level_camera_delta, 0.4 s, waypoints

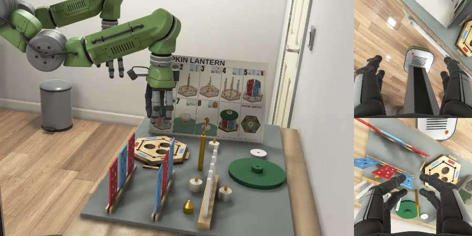R -24 446 1119, 0 100 0, -29 0 96, 28, tips 18 -22 146, 18 22 146, -18 22 146, -18 -21 147. L -221 435 1528, 0 100 0, 47 0 -88, 126, tips 18 74 147, 18 -74 147, -18 -74 147, -18 74 147. Base. Camera 657, 3 37 93, 100 -7 0

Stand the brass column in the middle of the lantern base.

R501499501500500500501t500500500i500500500m500500500r500500500 B519462602
